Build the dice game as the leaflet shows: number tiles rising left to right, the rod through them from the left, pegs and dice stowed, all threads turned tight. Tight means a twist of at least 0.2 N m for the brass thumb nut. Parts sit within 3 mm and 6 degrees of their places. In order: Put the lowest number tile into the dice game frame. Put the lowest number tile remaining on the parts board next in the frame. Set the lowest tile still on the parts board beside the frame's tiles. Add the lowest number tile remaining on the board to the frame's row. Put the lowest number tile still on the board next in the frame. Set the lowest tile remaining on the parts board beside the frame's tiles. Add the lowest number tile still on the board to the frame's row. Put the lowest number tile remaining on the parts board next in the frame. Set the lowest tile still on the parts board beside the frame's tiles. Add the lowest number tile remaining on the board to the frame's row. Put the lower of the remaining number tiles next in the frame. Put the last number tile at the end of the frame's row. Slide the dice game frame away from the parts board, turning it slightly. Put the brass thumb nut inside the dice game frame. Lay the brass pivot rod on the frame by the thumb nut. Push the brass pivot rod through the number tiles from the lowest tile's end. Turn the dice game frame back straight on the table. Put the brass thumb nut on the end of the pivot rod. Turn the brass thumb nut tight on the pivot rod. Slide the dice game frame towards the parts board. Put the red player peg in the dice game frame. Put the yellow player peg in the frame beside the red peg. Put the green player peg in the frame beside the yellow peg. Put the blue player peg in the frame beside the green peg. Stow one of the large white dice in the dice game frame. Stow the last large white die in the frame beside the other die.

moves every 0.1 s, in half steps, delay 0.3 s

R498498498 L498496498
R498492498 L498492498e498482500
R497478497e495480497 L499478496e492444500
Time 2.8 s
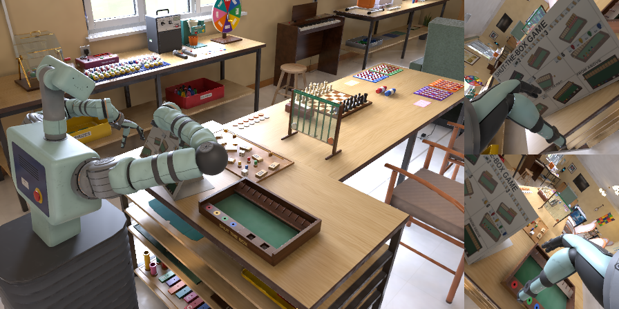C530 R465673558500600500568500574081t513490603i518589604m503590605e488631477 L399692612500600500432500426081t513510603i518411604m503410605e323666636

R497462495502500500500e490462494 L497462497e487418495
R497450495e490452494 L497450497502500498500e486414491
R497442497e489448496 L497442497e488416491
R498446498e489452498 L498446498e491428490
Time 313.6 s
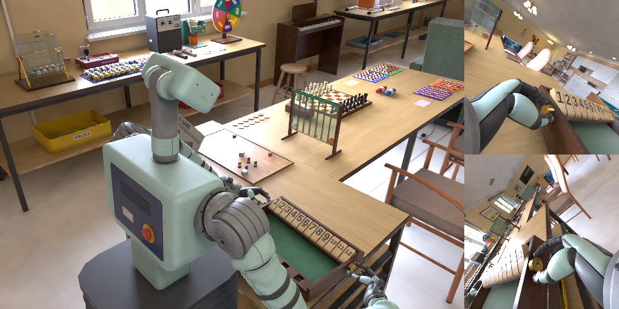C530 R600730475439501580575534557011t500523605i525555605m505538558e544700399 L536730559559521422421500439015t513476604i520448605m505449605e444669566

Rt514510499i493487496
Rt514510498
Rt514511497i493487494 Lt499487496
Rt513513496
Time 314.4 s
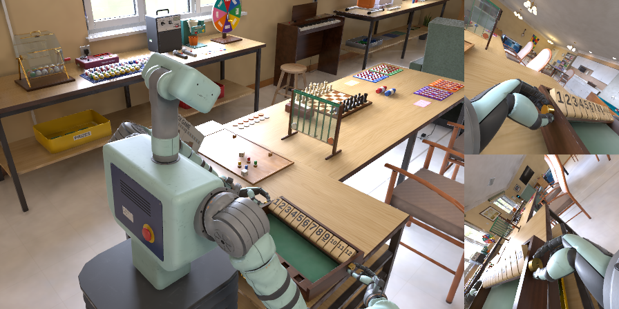C530 R600730475439501580575534557007t504526605i521552605m505538558e544700399 L536730559559521422421500439015t513476604i520448605m505449605e444669566

Rt510519493
Rt504499500i497502500
Rt503496500i498504500
Rt501496499i498504499
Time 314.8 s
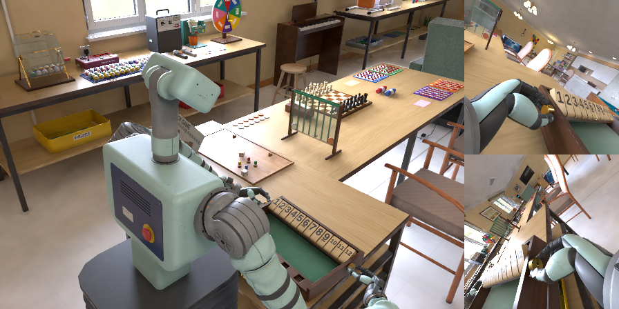C530 R600730475439501580575534557010t511523605i515554606m505538558e544700399 L536730559559521422421500439015t513476604i520448605m505449605e444669567

Rt496497499i503503499
Rt489501500i509500500
Rt486505500i513496500
Rt488507500i512493500
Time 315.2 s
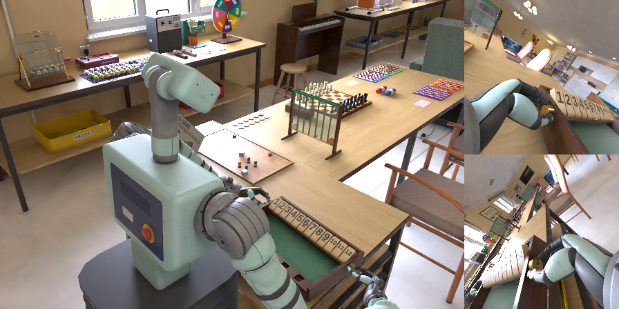C530 R600730475439501580575534557015t513520604i513558605m505538558e544700399 L536730559559521422421500439015t513476604i520448605m505449605e444669566

Rt497509500i504491499
Rt506513499i496487497
Rt512517498i491484495
Rt515511499i493487496
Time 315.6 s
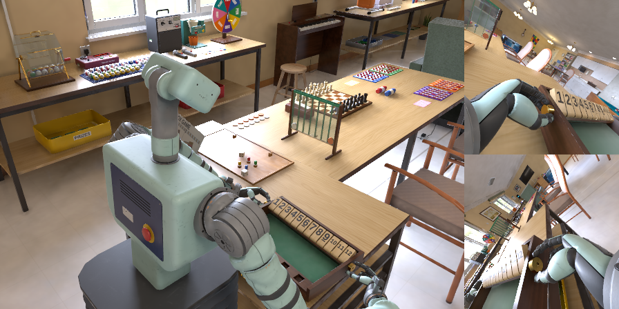C530 R600730475439501580575534557009t499524605i527554605m505538558e544700399 L536730559559521422421500439015t513476604i520448605m505449605e444669566

Rt514511498
hold
Rt513513496i493486494
Rt513514495i493486493
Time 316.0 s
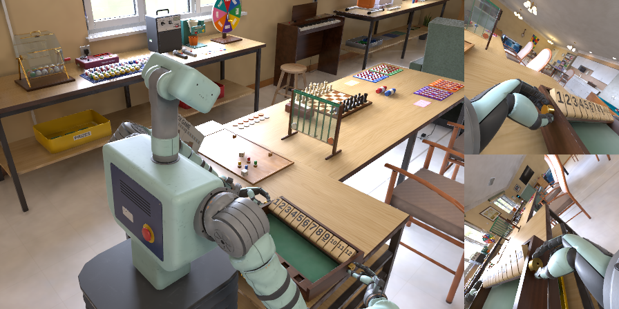C530 R600730474439501580575534557004t502528605i524550606m505538558e544700399 L536730559559521422421500439015t513476604i520448605m505449605e444669566

Rt513515494i493485493
Rt513517493
Ri497484494
hold
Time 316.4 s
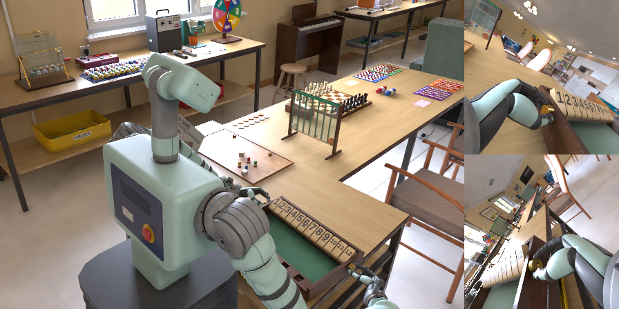C530 R600730475439501580575534557007t505525605i520552606m505538558e544700399 L536730559559521422421500439015t513476604i520448605m505449605e444669566

Rt503500500i498501500
Rt502498500i499504500
Rt502496500i500505500
Rt498497500i501503500
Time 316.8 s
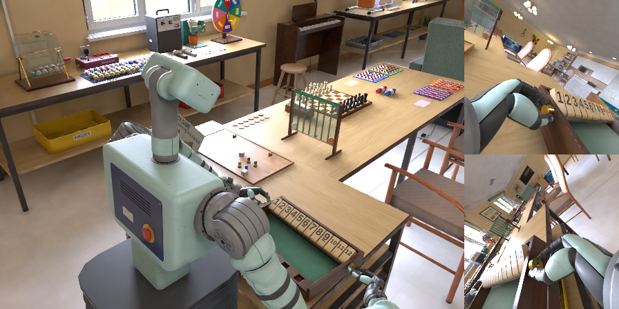C530 R600730475439501580575534557010t513523605i513554605m505538558e544700399 L536730559559521422421500439015t513476604i520448605m505449605e444669566

Rt492499500i507500500
Rt486503500i512496500
Rt486507499i513494499 Lt498487496
Rt492508499i507493499
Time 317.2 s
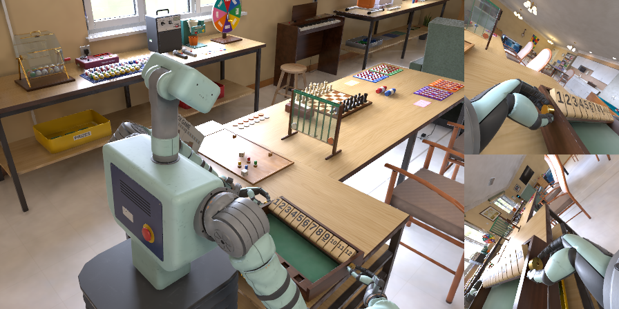C530 R600730475439501580575534557017t513519605i513559606m505538558e544700399 L536730559559521422421500439015t513476604i520448605m505449605e444669566

Rt503512499i499489498
Rt511515498i493485496
Rt513516497i492484494
Rt514510499i493487496
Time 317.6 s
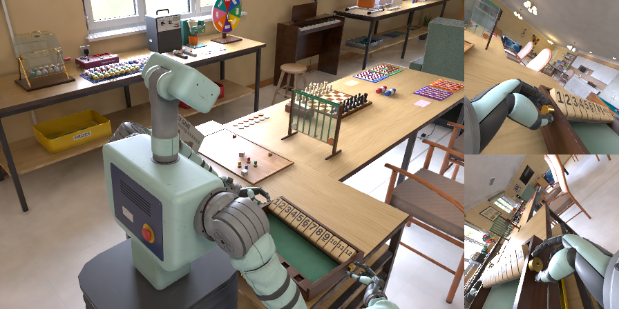C530 R600730475439501580575534557006t498526604i526552605m505538558e544700399 L536730559559521422421500439015t512476604i520448605m505449605e444669566

Rt514511498i493487495
Rt514512497
Rt514513496i494486494
Rt514515495i495485493
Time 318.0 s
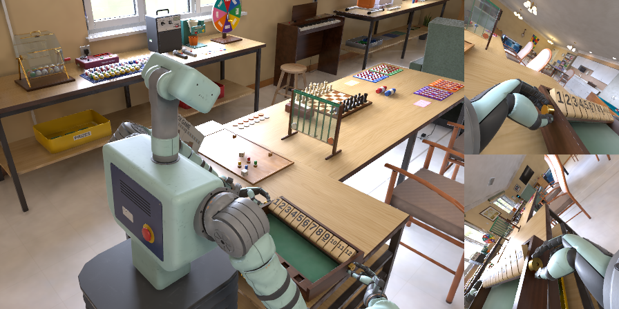C530 R600730474439501580575534557004t502528605i524550606m505538558e544700399 L536730559559521422421500439015t512476604i520448605m505449605e444669566

Rt513516494i495485493
Rt512518493
hold
hold
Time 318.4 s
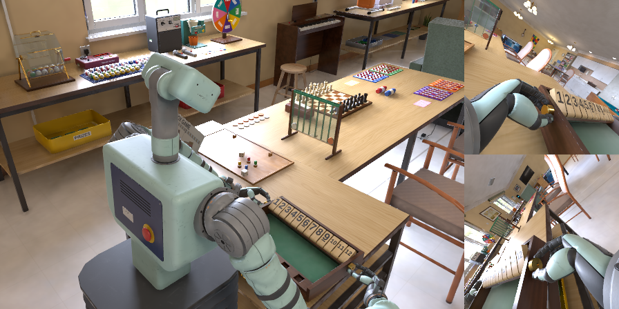C530 R600730475439501580575534557008t506525605i519553606m505538558e544700399 L536730559559521422421500439015t512476604i520448605m505449605e444669567

Rt503499500i498502500
Rt503496500i498505500
Rt501496500 Lt500487497
Rt495498500i504502500
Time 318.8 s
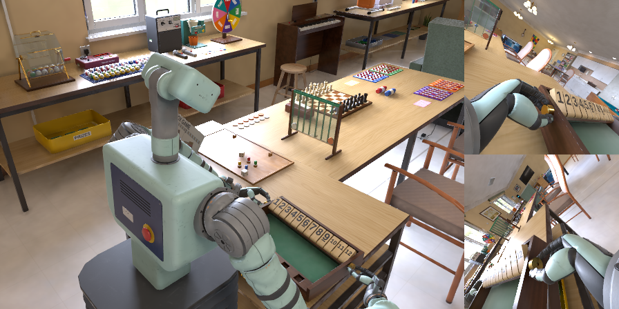C530 R600730475439501580575534557010t512523605i514555606m505538558e544700399 L536730559559521422421500439015t512476604i520448605m505449605e444669567

Rt488501500i510498500
Rt486505500i514494500
Rt490507500i510493500
Rt498510499i502491498
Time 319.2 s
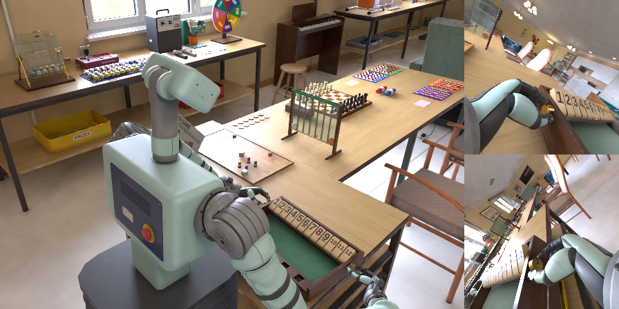C530 R600730475439501580575534557016t510519605i515559606m505538558e544700399 L536730559559521422421500439015t512476605i520448605m505449605e444669566

Rt508515498i495486496
Rt513517497i492484494
Rt514510499i493487496
Rt514510498i493488495
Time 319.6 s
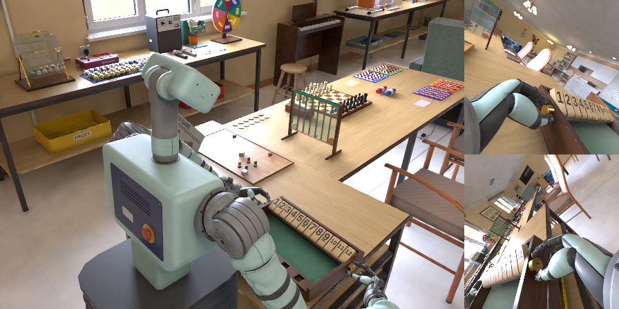C530 R600730475439501580575534557004t500528605i526550605m505538558e544700399 L536730559559521422420500439015t512476605i520448605m505448605e444669566

Rt514511497 Lt501486496
Rt513513496i493486494
Rt513514495
Rt513516494
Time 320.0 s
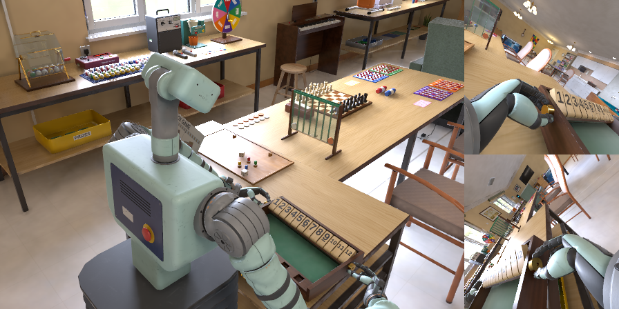C530 R600730475439501580575534557004t503527605i523551606m505538558e544700399 L536730559559521422420500439015t512476605i520448605m505449605e444669567

Ri496484494
Rt511518494
hold
Rt504500500i498501500
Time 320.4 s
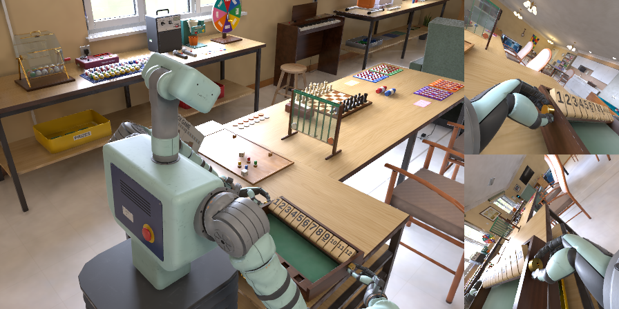C530 R600730475439501580575534557009t507524605i518553606m505538558e544700399 L536730559559521422420500439015t512476605i520448605m505449605e444669567

Rt504497500i499504500
Rt503496499i499505499
Rt498497499i502503499
Rt490500500i508500500
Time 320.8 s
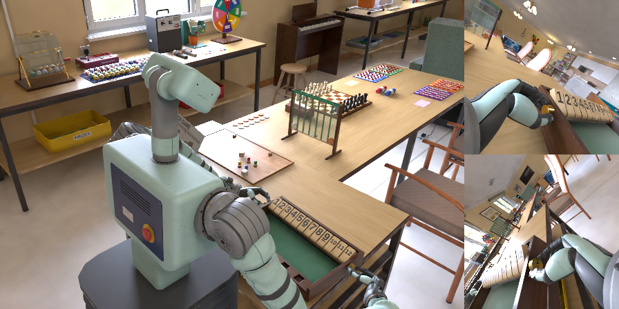C530 R600730475439501580575534557012t512522605i513555606m505538558e544700399 L536730559559521422420500439015t512476605i520448605m505449605e444669567

Rt486504500i513496500
Rt487507500i513494500
Rt495509500i506492499
Rt505513499i497488497
